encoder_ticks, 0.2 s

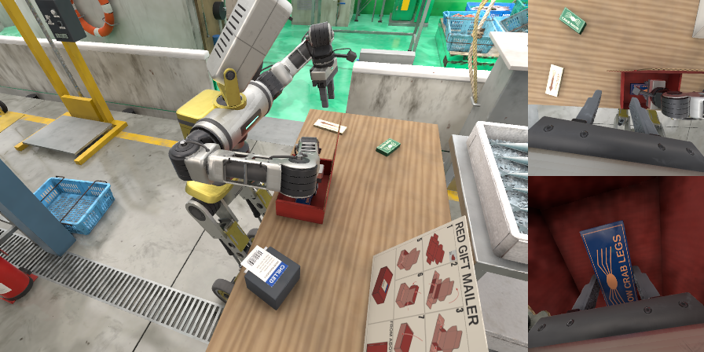R joints 95 -5 -113 106 -92 67 8, 273 76 22, 0 0 -100, 98 21 0, 55. L joints 135 68 -88 135 -58 105 70, 273 239 316, 21 2 -98, 0 -100 -2, 50. Torso joints 376. Base. Camera 527 -614 811, -38 61 -70, 87 48 -6
3129,1990,764,3251,1006,2805,2142,55,3587,2823,1042,3579,1387,3240,2850,50,376,0,0,2048

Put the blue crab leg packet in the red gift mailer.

3124,1989,759,3249,999,2801,2144,54,3587,2823,1042,3579,1387,3240,2850,50,376,0,0,2048
